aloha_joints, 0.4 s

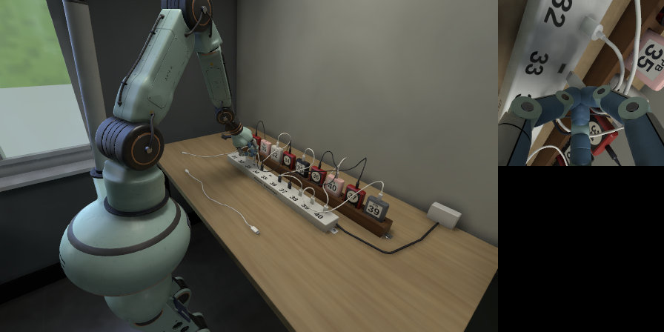R joints -22 27 128 50 -18 -29, 489 148 99, 57 1 -82, 82 -3 57, 0, tips 0 -7 147, 6 3 147, -7 3 147. Torso joints 314. Base. Camera -100 -619 556, 53 71 -48, 81 -58 3
[-0.389, 0.464, 2.231, 0.868, -0.309, -0.506, 0.00, 0.000, -0.007, 0.147, 0.006, 0.003, 0.147, -0.007, 0.003, 0.147, 0.314, 0.000, 0.000, 0.000]

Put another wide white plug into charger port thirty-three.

[-0.354, 0.480, 2.194, 0.921, -0.219, -0.625, 0.00, 0.000, -0.001, 0.144, -0.001, -0.001, 0.143, 0.002, -0.001, 0.143, 0.314, 0.000, 0.000, 0.000]
